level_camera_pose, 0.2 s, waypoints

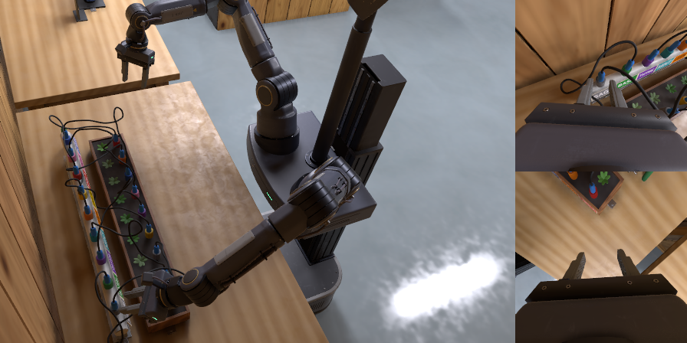R -271 1124 1295, -8 97 -21, -94 0 35, 60. L -169 1159 523, -77 63 8, 10 0 100, 29. Base. Camera 1326, 10 76 64, 99 -13 0
R432781574492597479406500535060 L458790381423563508510500600029 B500500500

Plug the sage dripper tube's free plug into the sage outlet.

L468781380423563508510500600029
